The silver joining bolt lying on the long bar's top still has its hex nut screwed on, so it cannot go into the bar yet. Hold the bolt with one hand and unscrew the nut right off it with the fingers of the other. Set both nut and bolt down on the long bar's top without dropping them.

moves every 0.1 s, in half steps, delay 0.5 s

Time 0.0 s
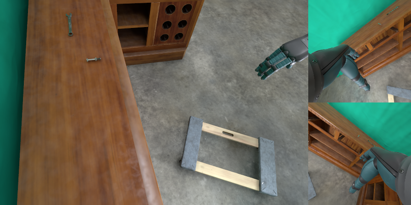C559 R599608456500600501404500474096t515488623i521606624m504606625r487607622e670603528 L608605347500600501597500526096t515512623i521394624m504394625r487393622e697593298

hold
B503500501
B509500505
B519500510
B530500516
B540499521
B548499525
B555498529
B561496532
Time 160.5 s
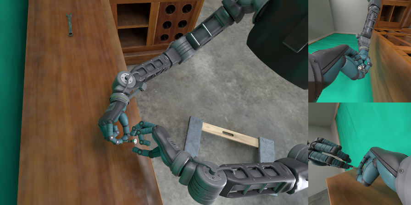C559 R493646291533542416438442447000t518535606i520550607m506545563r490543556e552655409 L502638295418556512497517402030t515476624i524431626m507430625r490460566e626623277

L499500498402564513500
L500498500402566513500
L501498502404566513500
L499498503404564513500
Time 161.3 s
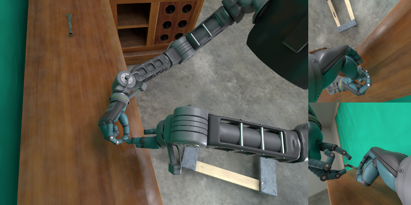C559 R493646291533542416438442447000t518535606i520550607m506545563r490543556e552655409 L502637294418556512443418497030t515476624i524431626m507430625r490460566e615598284

L501500502462526506500
L500500500
L499500498500500500500
L500500500
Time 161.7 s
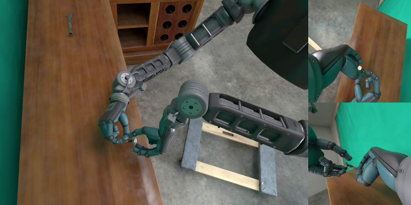C559 R493646292533542416438442447000t518535606i520550607m506545563r490543556e552656409 L502638294418556512467438571030t515476624i524431626m507430625r490460566e619594279

Lt500488500i500513499m500511500
L499500498502498499500
Rt502519490 L499500498504496499500i499507500m500511500
L500500500506496500500i499503500
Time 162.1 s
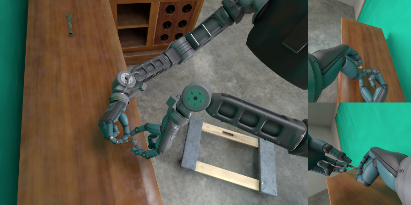C559 R493646292533542416438442447000t518535606i520550607m506545563r490543556e552655409 L502638294418556512478450584030t515476624i524431626m507430625r490460566e620592278

L500500500t500497498m500501499
L499500498504498499500t501493497i499504498m499501498r500500497
L499498498504496499500i500503499
L500498500504496500500i500503499m500503499r500500497
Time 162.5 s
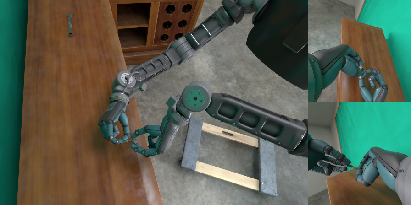C559 R493646292533542416438442447000t518535606i520550607m506545563r490543556e552655409 L502638294418557512477450583010t515466625i524442625m507441625r490460566e620592278

L500500500515490499500t500493498i500503499m500504499r500500497
L501500497535478495500t500492498i499504499m500505499
L499498498559460491500r500500497
L499498498579446489500t501491498r500499497
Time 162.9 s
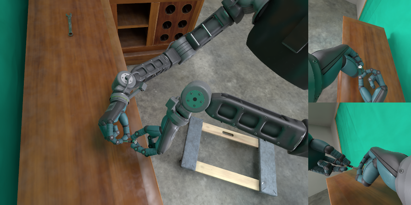C559 R493646291533542416438442447000t518535606i520550607m506545563r490543556e552655409 L502638294419557512475447581007t515464624i523443625m506441625r490460564e620593278

L499498498591438487500t501490497i499504499m500505498
L501500497595434486500t502489496i499505498m500506497r500499497
L501500497595434486500r500499498
L502500499596434487500i499506498m500507497r500499498
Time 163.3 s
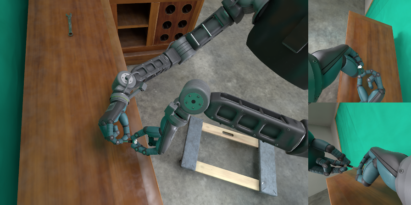C559 R493646291533542416438442447000t518535606i520550607m506545563r490543556e552655409 L502637294418556512462432562006t515464624i523444625m506442625r490460560e618594280

L501500497596434487500t501489496r500499499
L502502499596434487500t501488496r500499499
L502500499596434489500
L502500499596434489500
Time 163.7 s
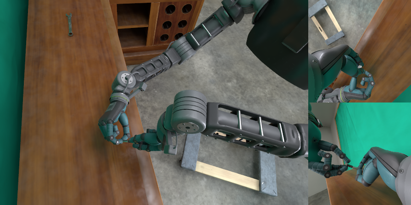C559 R493646291533542416438442447000t518535606i520550607m506545563r490543556e552655409 L502637294419557512443418498005t515463624i523444625m506442625r490458557e615598284

L504500499596434489500
L503500501596434487500t500489497
L503502501596434487500
L503500501596434489500t500490497i499505498m500505498e567600490
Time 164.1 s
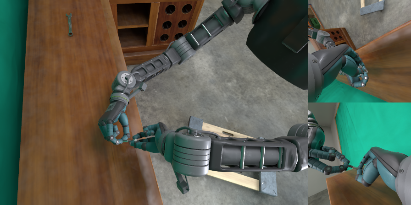C559 R493646291533542416438442447000t518535606i520550607m506545563r490543556e552655409 L502638294418557512459458419005t515463624i524444625m506442625r490457556e617607283

L503500501595434490500t501491497i499504498m500504498
L503500503595432490500t501492498i499503499m500504499
L503500503583442492500t501493498m500503499
L503498503559460497500
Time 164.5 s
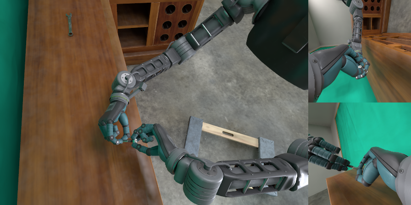C559 R493646291533542416438442447000t518535606i520550607m506545563r490543556e552655409 L503638295419557512496515401005t515463624i524445625m506443625r490457556e624620278

L501496502538474499500t500494498i499503499r500500501
L499498503529478498500t500495498i499502499
L500496506529480498500t500497499m500502499r500501502
L501496508529482498500i500501500r500501503
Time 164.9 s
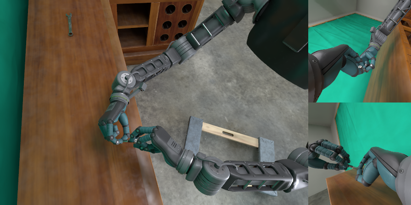C559 R493646292533542416438442447000t518535606i520550607m506545563r490543556e552655409 L503638295419558512540569439006t515464624i524444625m507442625r490457556e637637276

L502496506531482497500t500494498i500502499m500504498e497396446
L501498497539474496500t501491497i499503499m499505498r500500501
L500502496547468493500r500499498
L501504497550464492500t501491497i499503499
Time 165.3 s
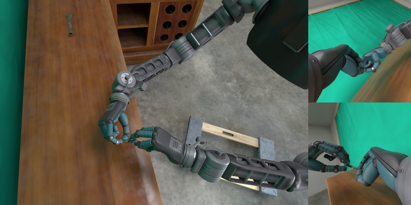C559 R493646292533542416438442447000t518535606i520550607m506545563r490543556e552655409 L502638295418557512551580470006t515464624i524444625m507442625r490457556e643639273

L500500500559460491500t501490497i499505499m500505498e482474503
L498498501573448490500r500500499
L498498501587440487500
L501500502595436486500t501491497i499504498r500500499e460520534
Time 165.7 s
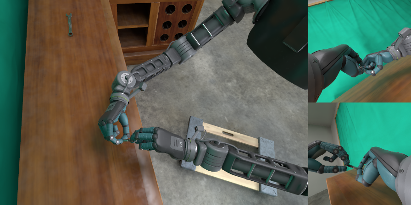C559 R493645291533542415438442447000t517535606i520550607m506545563r490543556e552655409 L502638295418556512556582504006t515464624i523444625m506442625r490458558e642619264

L500500500597434485500t501493498i499503499m500504498
L500500500595432486500t501494498
L497498499595434486500e446518557
L499498498595434486500
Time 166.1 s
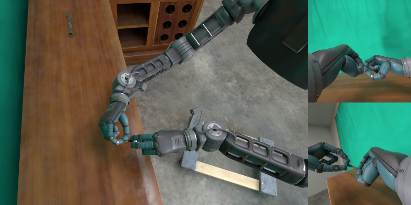C559 R493646291533542416438442447000t518535606i520550607m506545563r490543556e552655409 L502638295418556512553567552005t515463624i523444625m506442625r490457557e639617265

L499498496595434486500t500494498r500500501e447500558
L499500498595432486500
L499498498595432486500
L501500497595434486500t500492498e462468540
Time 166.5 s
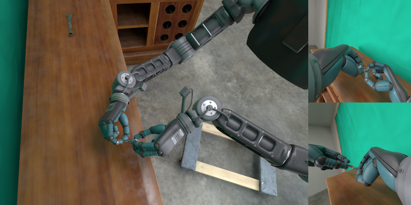C559 R493646291533542416438442447000t517535606i520550607m506545563r490543556e552655409 L502638295418556512521509597006t515464624i523444625m506443625r490457556e630622273

L501500497588440488500r500500499e475450514
L500496496569452491500e480468516
L499496498553462493500e478506545
L500498500547468493500t501494498e474526567
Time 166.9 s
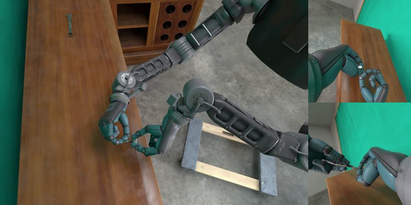C559 R493646291533542416438442447000t518535606i520550607m506545563r490543556e552655409 L502637295418556512474446580006t515464624i523444625m506443625r490457557e620623285

L502502499541472495500t501495499i500503499r500500501e475526569
L502504495525482497500m500503499
Lt501496499i500502499r500501502
Lt500496499m500502499
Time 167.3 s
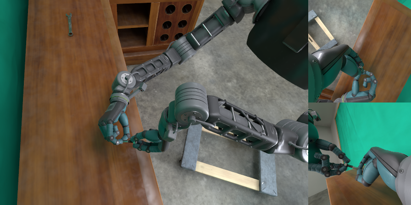C559 R493645291533542415438442447000t517535606i520550607m506545563r490543556e552655409 L502637294418556512446418519006t514464624i523444626m506442625r490457556e612617294

Lt500497499i499501499r500501502
Lm500502499r500501502
hold
Lt500499500i500501500m500501500
